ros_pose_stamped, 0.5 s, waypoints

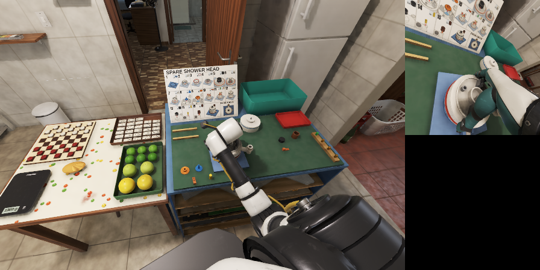R 452 -388 93, 2 2 -100, 66 -76 0, 96, tips 16 -22 118, 21 112 121, 4 113 122, -12 111 119, -28 101 104. Base. Camera 61 -42 701, 59 -33 -73, -48 -87 0
pose: {position: {x: 0.4517, y: -0.3879, z: 0.0927}, orientation: {x: -0.937, y: -0.350, z: -0.011, w: 0.004}}
gripper: {position: 0.0960}
thumb: {thumb_x: 0.0157, thumb_y: -0.0217, thumb_z: 0.1183}
index: {index_x: 0.0207, index_y: 0.1125, index_z: 0.1212}
middle: {middle_x: 0.0040, middle_y: 0.1129, middle_z: 0.1219}
ring: {ring_x: -0.0120, ring_y: 0.1108, ring_z: 0.1194}
little: {little_x: -0.0280, little_y: 0.1015, little_z: 0.1039}
base: {forward: 0.0000, left: 0.0000, turn_left: 0.000}

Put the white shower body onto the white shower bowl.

pose: {position: {x: 0.4535, y: -0.3901, z: 0.0915}, orientation: {x: -0.979, y: -0.204, z: -0.012, w: 0.005}}
thumb: {thumb_x: 0.0119, thumb_y: -0.0108, thumb_z: 0.1203}
index: {index_x: 0.0194, index_y: 0.1003, index_z: 0.1258}
middle: {middle_x: 0.0049, middle_y: 0.1071, middle_z: 0.1230}
ring: {ring_x: -0.0110, ring_y: 0.1064, ring_z: 0.1210}
little: {little_x: -0.0283, little_y: 0.1028, little_z: 0.1030}
